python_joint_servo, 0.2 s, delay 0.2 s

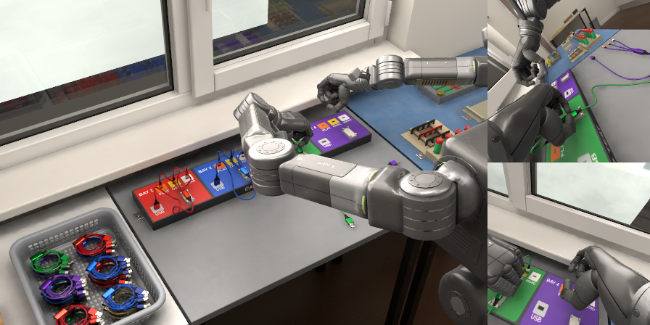R joints 77 29 -84 84 42 -45 76, 638 -37 107, 13 40 -91, 99 0 14, 5, tips 18 32 107, 18 62 108, 7 43 75, -10 40 66, -22 39 60. L joints 79 24 -90 51 133 -61 -83, 586 83 48, 0 -21 -98, 1 98 -21, 0, tips 18 -37 107, 19 -52 108, 7 -43 74, -10 -40 66, -22 -39 59. Torso joints 244. Base. Camera -456 890 1160, 64 -39 -67, -52 -86 0
right.servo_j([1.341, 0.503, -1.458, 1.459, 0.726, -0.778, 1.328])
right.gripper.move(0.005)
right.move_thumb(0.018, 0.032, 0.107)
right.move_index(0.018, 0.062, 0.108)
right.move_middle(0.007, 0.043, 0.075)
right.move_ring(-0.010, 0.040, 0.066)
right.move_little(-0.022, 0.039, 0.060)
left.servo_j([1.376, 0.427, -1.568, 0.883, 2.324, -1.057, -1.457])
left.gripper.move(0.000)
left.move_thumb(0.018, -0.037, 0.107)
left.move_index(0.019, -0.052, 0.108)
left.move_middle(0.007, -0.043, 0.074)
left.move_ring(-0.010, -0.040, 0.066)
left.move_little(-0.022, -0.039, 0.059)
torso.move(0.244)
base.move(0.000, 0.000, 0.000)

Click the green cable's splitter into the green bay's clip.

right.servo_j([1.343, 0.502, -1.457, 1.458, 0.729, -0.779, 1.326])
right.move_little(-0.021, 0.039, 0.060)
left.servo_j([1.379, 0.423, -1.598, 0.879, 2.352, -1.041, -1.475])
left.move_thumb(0.017, -0.043, 0.107)
left.move_index(0.020, -0.051, 0.108)
left.move_little(-0.021, -0.039, 0.060)
torso.move(0.243)
